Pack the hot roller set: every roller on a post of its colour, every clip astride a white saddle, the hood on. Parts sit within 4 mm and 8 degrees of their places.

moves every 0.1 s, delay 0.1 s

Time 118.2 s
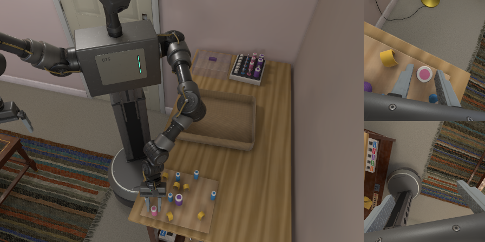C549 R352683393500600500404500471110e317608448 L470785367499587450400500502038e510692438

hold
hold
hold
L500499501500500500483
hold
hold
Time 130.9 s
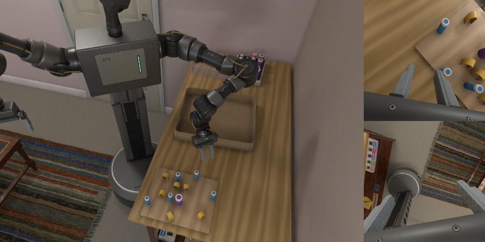C549 R352683393500600500404500471110e317608448 L530767421518587453407500464036e570680478

L470520479500509500500e485517480
L483519489500506500500e491517491
L493514495499504500500
hold
L500503502
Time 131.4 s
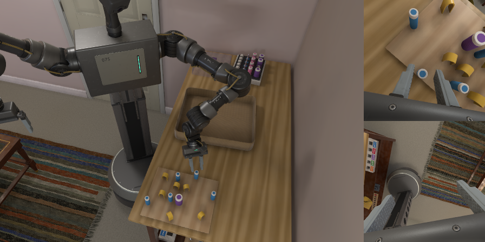C549 R352683393500600500404500471110e317608448 L519776412512587452403500476036e562686469

hold
hold
hold
hold
hold
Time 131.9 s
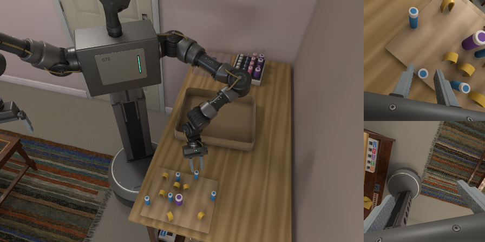C549 R352683393500600500404500471110e317608448 L519776413512587452403500476036e563687469

L499499501
hold
hold
hold
L499505500500500500497
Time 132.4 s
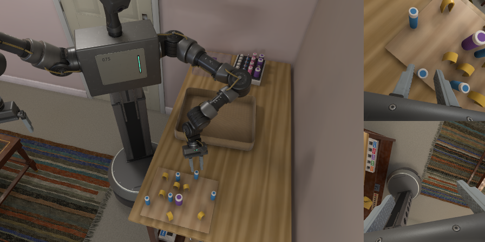C549 R352683393500600500404500471110e317608448 L519776413512587451403500476036e562687469

L499511500
L499519501
L499522501
L499520501
L499512501
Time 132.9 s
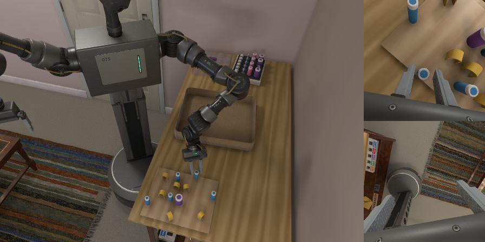C549 R352683393500600500404500471110e317608448 L519784412512587452403500476033e562692469

L499505501
hold
L500500501
hold
hold
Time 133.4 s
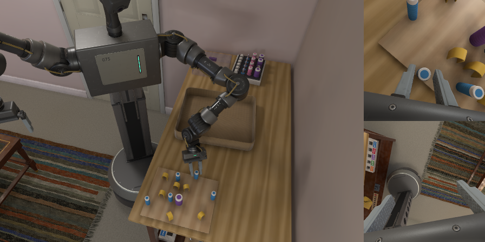C549 R352683393500600500404500471110e317608448 L519786412512587452403500476033e562694470

L499500501500500500483
hold
hold
hold
hold
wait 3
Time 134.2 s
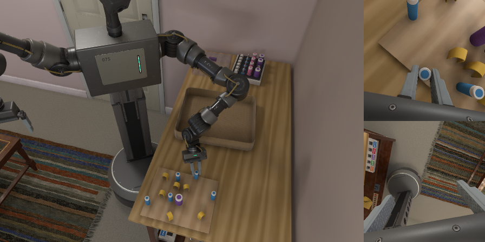C549 R352683393500600500404500471110e317608448 L519786412512587452403500476020e562694470

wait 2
L500496501500500500493
L500489501500499500504
L503478503500496500500
L507465507500494500500
L515457513500492499500e507468502
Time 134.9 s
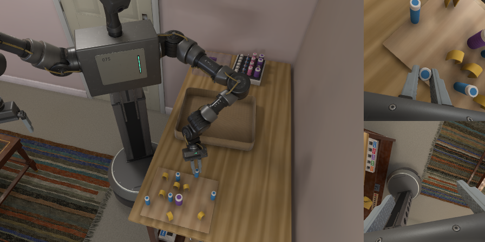C549 R352683393500600500404500471110e317608448 L520780413513587452404499473020e562692469

L523455520500491499500e512464509
L532460527500491500500e518467521
Re502502498 L538468533500491500500e524474533
L543478537501490500500
L545487538501490500500
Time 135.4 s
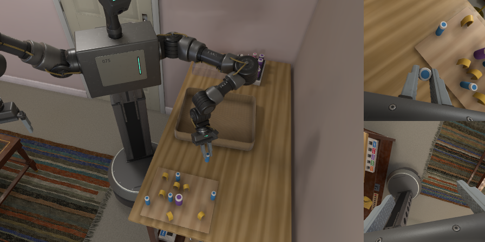C549 R352683393500600500404500471110e318609448 L534760425520586454409499459020e570677478

L545498540501490500500
L545498541500491499500
L544499541500491499500
L544500543500490500500
L544500543500490500500
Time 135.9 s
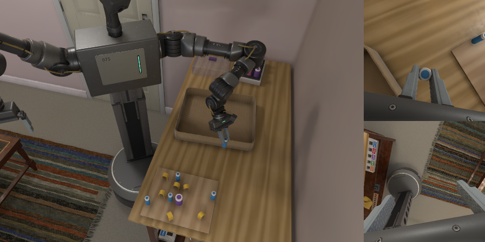C549 R352683393500600500404500471110e317608447 L557759444528587459417500445020e582675505

L543500544500491500500
L542500545500491499500
L541500545500490499500
L540500546500490499500
L538500547500490500500
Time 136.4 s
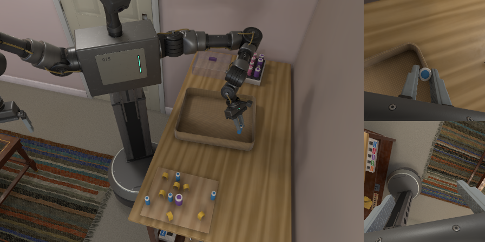C549 R352683393500600500404500471110e317608447 L579759466534587464427500431020e584678539

L537499548500491500500e484508559
L536499549499491500500e480509557
L534500551499490500500e478509553
L532500552500490499500e477507545
L531499552500490499500
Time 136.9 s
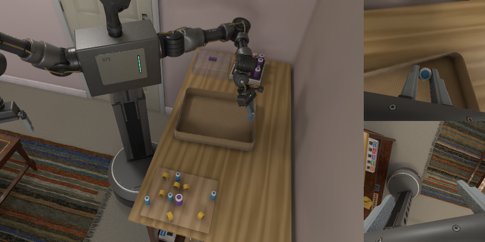C549 R352683393500600500404500471110e317609447 L597759491540587470440499420020e576682570

L529499553500491500500
L526499554500491500500
L524499555501490499500e474506533
L521498555501490499500e473507532
L519498556500490499500
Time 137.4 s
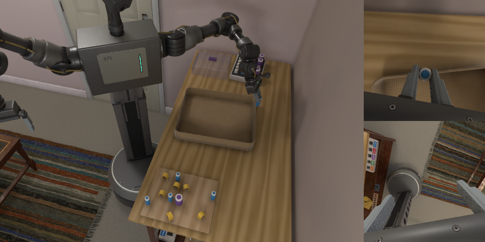C549 R353682394500600500404500471110e317609447 L612759518544587477454500411020e563684590

L517498557500491500500
L516500559500491500500e474500524
L515500559500490500500e476503520
L513500561500490499500e475503519
L511499561500490499500e477502516
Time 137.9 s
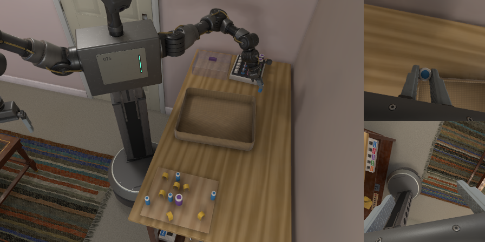C549 R352683394500600500404500471110e317609447 L620759547547587484469500405020e549685603

L508499560500491500500e478501515
L506499560500490500500
L504500560501490500500
L503500561501490499500
L503500561500491499500e486499508
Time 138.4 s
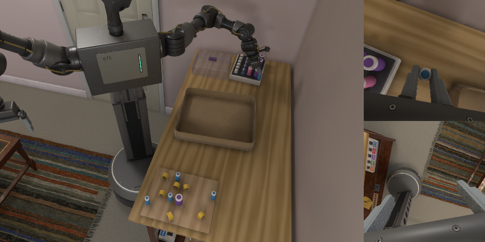C549 R352683394500600500404500471110e317609447 L624759578549587492485500401020e537685611

L501500561500491500500e489501506
L500499561500490500500e493500504
L498499561501490500500e494500503
L498499561501490499500
L497499561500491499500
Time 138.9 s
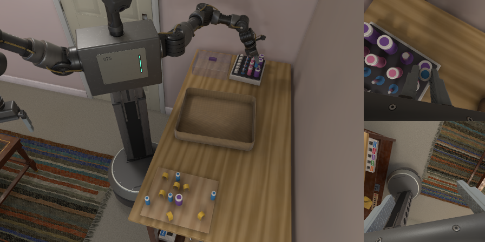C549 R352683394500600500404500471110e317609447 L625759609550587500501500400020e530684615

L496499561500490500500
L495499561500490500500
L496500560501490500500
L495501556501491500500
L496501548501492500500
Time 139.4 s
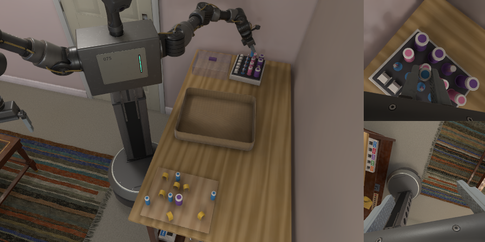C549 R352683394500600500404500471110e317609447 L624759639549587508518500402020e530682615

L496502537500494500500
L497504523500496499500
L498504511
L498502503
hold
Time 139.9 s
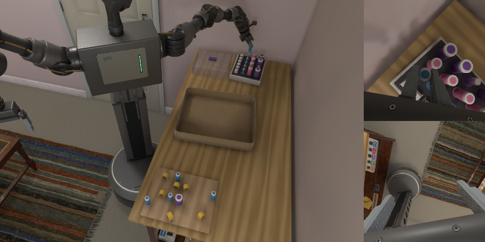C549 R352683394500600500404500471110e317609447 L623761653549586512525499403020e536684612

hold
R498501500
L498500499500500501500
hold
L498503499
L498510499
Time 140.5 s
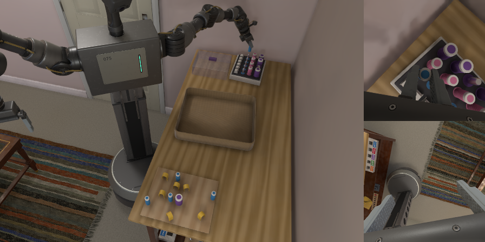C549 R352683394500600500404500471110e317609447 L623761653548587512525500403020e537684611

L498516499
L498519499
L498522499
L498526499
L498526500
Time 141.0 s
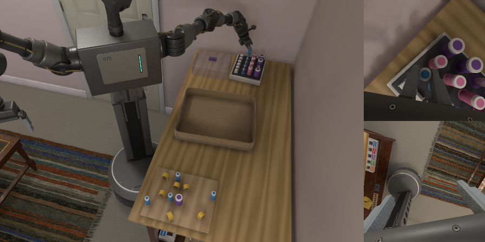C549 R352683394500600500404500471110e317609447 L623770653548587512525500403020e539689610

L498520499
L498511499
hold
hold
hold
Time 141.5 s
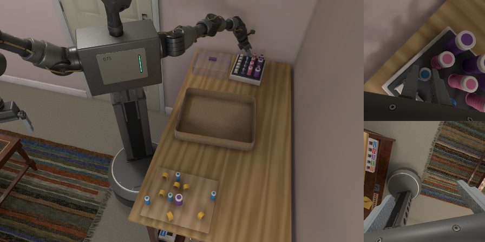C549 R352683393500600500404500471110e317609447 L623777653548587512525500403020e542695607

hold
L498500500500500500513
hold
hold
hold
L497496498
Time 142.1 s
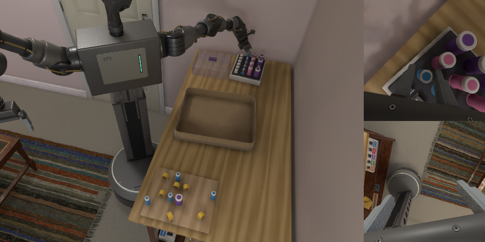C549 R352683394500600500404500471110e317609447 L623777654548587512525500403033e542695606

L497489498
L497481498
L497475498
L498477492500501500500
L499484481500503500500e488493506
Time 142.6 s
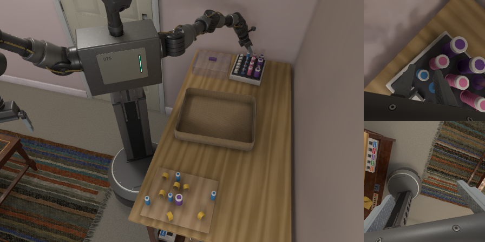C549 R352683394500600500404500471110e317609447 L623769653548587512525500403033e540691609

L502491465500506500500
L502496451500508500500
L503499441500510500500
L503500438500510499500
L504500438499510500500
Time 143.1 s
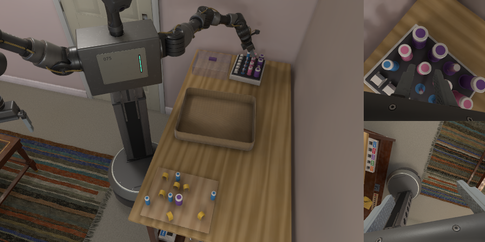C549 R352683394500600500404500471110e317609447 L624766632549587507513501401033e531688614

L503500438499511500500e505506497
L503500438499511500500e509508495
L502500437500511500500
L501499438500510500500
L499499437500510500500
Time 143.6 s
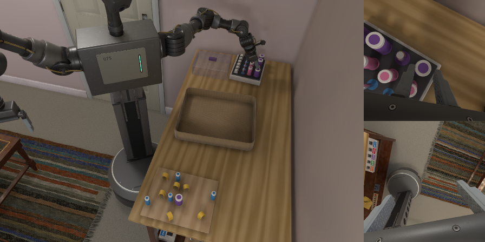C549 R352683394500600500404500471110e317609447 L626766601550587498495501400033e531689614

L498500437499511500500e517506490
L497500437499511500500e519507488
L496500438499510500500e520507487
L495499438500510500500e523503485
L493500438500511500500e524505483
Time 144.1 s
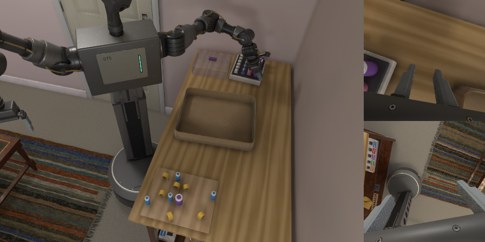C549 R352683394500600500404500471110e317609447 L626766570549587489478500403033e539691610

L491499439500511500500e524504482
L488500439500510500500e524504481
L486499438499510500500e525503479
L484499439499511500500e526502476
L483499440500511501500e527500476
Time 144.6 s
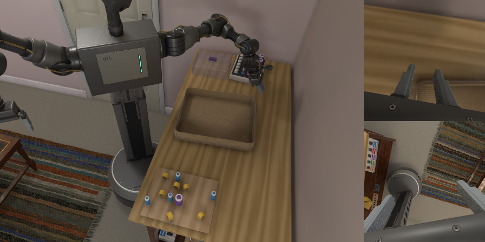C549 R352683394500600500404500471110e317609447 L621766539546586480460500408033e550692601

L480500441500510500500e527499473
L477500441500510500500e527498472
L474500443500510500500e526497471
L472499444500511500500e526495468
L469499445500511500500e526493465
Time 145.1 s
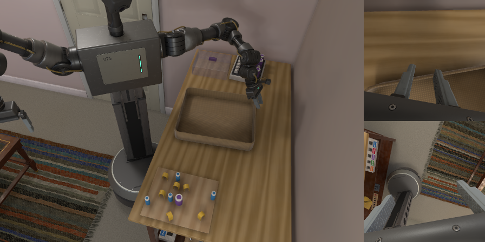C549 R352683394500600500404500471110e317609447 L611766509542587473445500417033e563691588

L468499447500510501500
L465499449500510501500
L463499450500511500500
L460500451499511500500
L459499453499510500500
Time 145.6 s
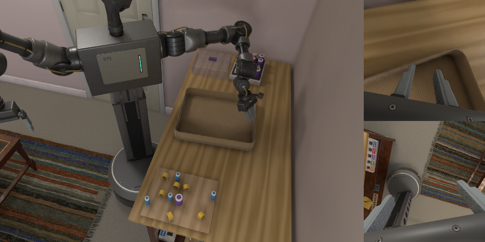C549 R352683394500600500404500471110e317609447 L594766483536587466430501428033e577685567

L456499454500510500500
L454500455500511500500
L453500457500511501500
L452499459500511501500
L451499461500510500500
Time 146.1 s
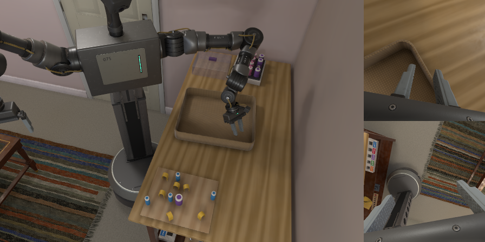C549 R352683393500600500404500471110e317609447 L573766460529587459419500442033e585678538

L450499463500510500500
L450499465500510500500
L450499466499511500500
L449500466499511500500
L446500466500511501500
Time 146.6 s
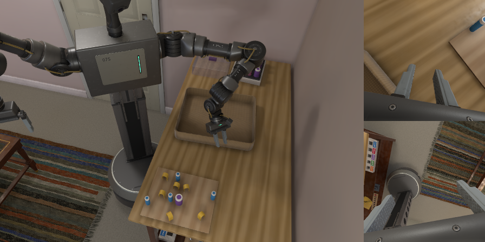C549 R352683394500600500404500471110e317609448 L548766441522586455410500457033e582675505

L445499466500510500500
L446500468500510500500
L446499468500510500500e464498445
L447499470500510500500e462497450
L446502470500511500500e461500454
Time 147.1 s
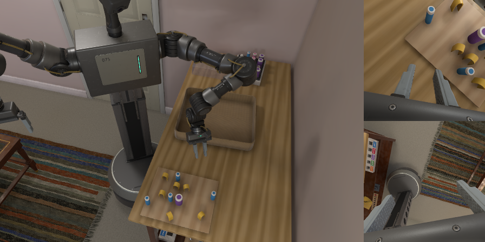C549 R352683393500600500404500471110e317609448 L521766424513587452403500474033e567675474

L446507471500511500500e461506460
L451513474500510500500
L460518479500508500500
L473520486499506500500
L486517494499504500500
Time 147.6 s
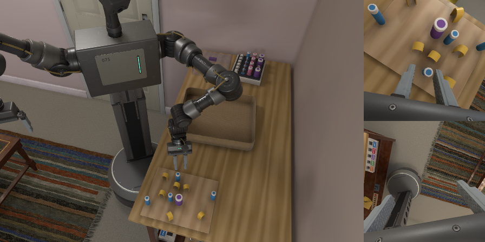C549 R351683393500600500404500471110e317609448 L498772411505587451400501490033e549678455

L496511499
L499505501500501501500
hold
hold
L499505501
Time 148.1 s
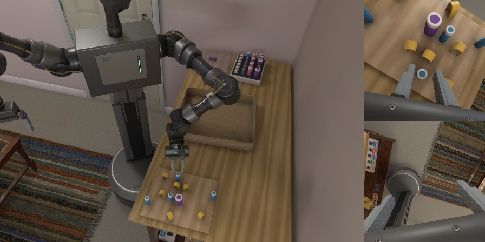C549 R352683393500600500404500471110e317609448 L496776410503587450400500493033e547684454

L500511501
L500518501
L500521501
L500519502
L500514501
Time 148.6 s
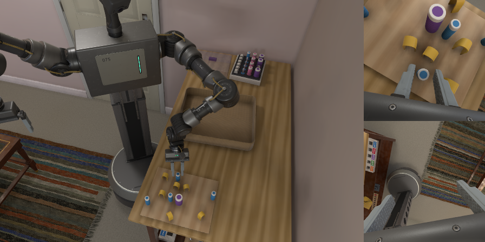C549 R352683393500600500404500471110e317609448 L496783410503587450400500493033e547689454

hold
L499502501
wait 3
L499500501500500500483
hold
hold
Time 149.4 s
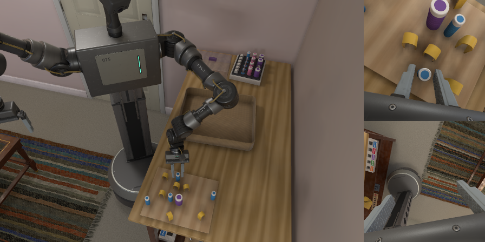C549 R352683393500600500404500471110e317609448 L496786410503587450400500493033e547692455

hold
L500500501500500500493
hold
L500496501
L500489501500499500504
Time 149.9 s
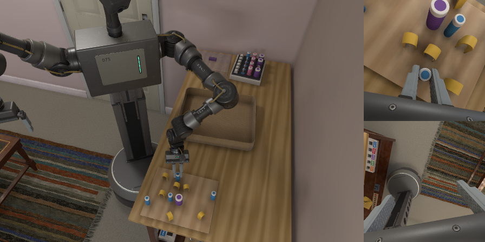C549 R352683393500600500404500471110e317609448 L496786410503587451400500493020e547692455

L503477503499498500500
L509465506500496499500e503470498
L516458510500494499500e506464502
L524457514500493500500e515462509
L533463520500493500500e523466519
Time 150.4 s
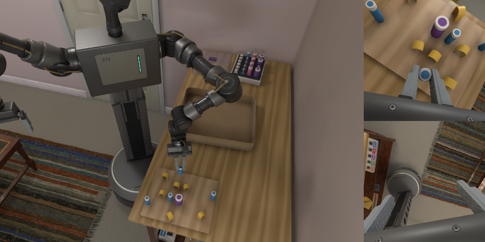C549 R352683393500600500404500471110e317608448 L501771412506587450401500487020e549681455

L541469524501493500500e530472529
L547477527500493500500e535481536
L549487530500493500500e538492544
L551494531500493499500
L551498532500493499500
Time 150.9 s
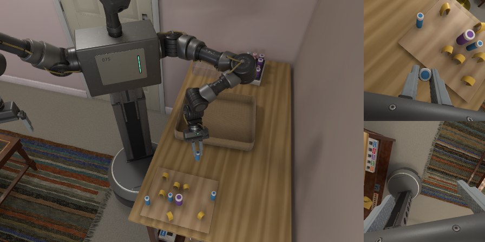C549 R352683393500600500404500471110e317609448 L522759425512587451403499475020e564669471

L551499533500493500500
L551500534500493500500
L550500535500493500500e526506568
L549500535500493500500
L549500536500493500500
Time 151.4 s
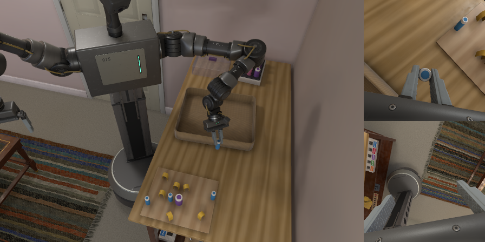C549 R352683393500600500404500471110e317609448 L548759441518587453407500464020e581672503

L548500537500493499500
L547499538500492499500
L546499539500492500500
L544500540500493500500
L544500543500493500500
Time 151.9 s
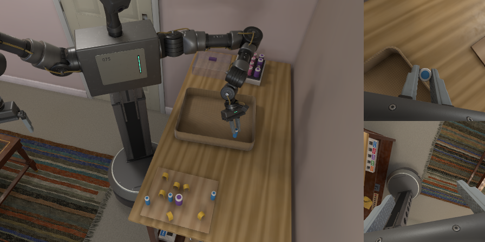C549 R352683393500600500404500471110e317608447 L572759460523587456412500452020e584677539

L542500544500493499500
L541499546500492499500e482514555
L538499546500493499500e480515551
L536500548500493500500e477516545
L534500550500493500500
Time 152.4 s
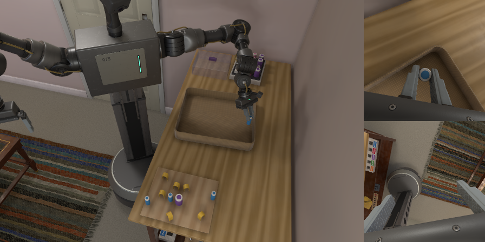C549 R352683393500600500404500471110e317608447 L593759482529587459419500442020e576684569

L531499551500492500500
L529499553500492499500
L526499554500493499500e474506533
L523499555500493500500e473506532
L521499555500493500500e474504528
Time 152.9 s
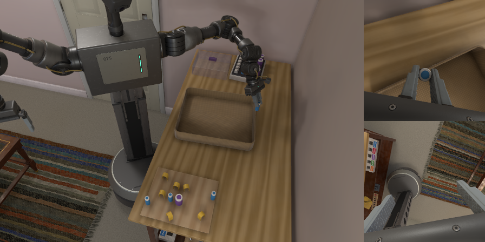C549 R353682394500600500404500471110e317609447 L609759509534586463426500432020e563688589

L518499556501493499500e474503526
L516499557501492499500e475502523
L514499558500492500500e475500522
L513500559500493500500e476498520
L511500561500493500500e478499517
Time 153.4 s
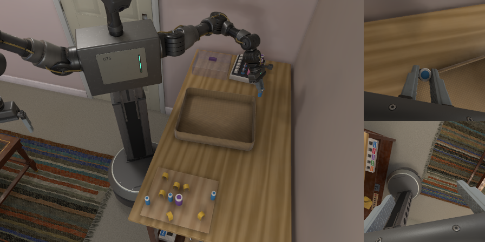C549 R352683394500600500404500471110e317609447 L618759537538587468436500423020e550689602

L509499560500493499500e478498516
L506499560500492499500e480497514
L504500560500492500500e481498512
L502499560500493500500e484497510
L501500560500493500500e485496509
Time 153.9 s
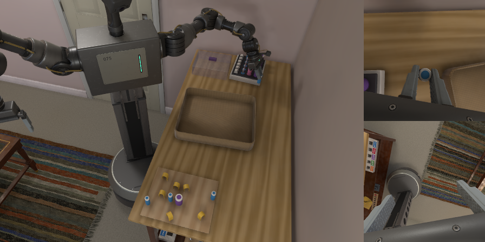C549 R352683394500600500404500471110e317609447 L622759567542587472446499416020e538688611

L500500561501493500500e488495507
L499500561501493499500e490497506
L498499561500493499500e491497505
L497500561500492500500
L496499560500492500500
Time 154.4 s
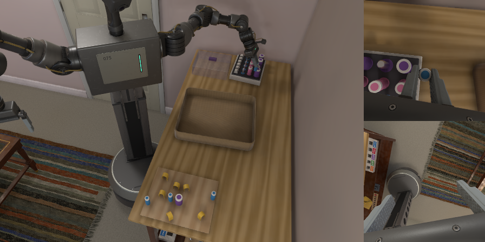C549 R352683394500600500404500471110e317609447 L622759598545586477456499410020e529686615

L495499560501493500500
L495500560501493500500
L495500560501493500500
L495501555500493500500
L495501548500494499500
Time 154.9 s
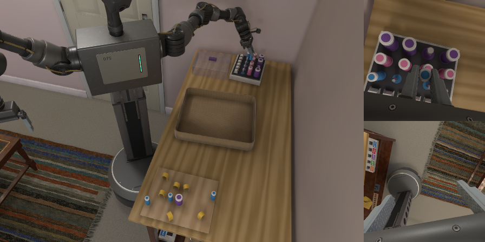C549 R352683394500600500404500471110e317609447 L620759628547587484468500405020e530682615

L496502536500495499500
L496504523501497500500
L498504511
L498502504501499500500
hold
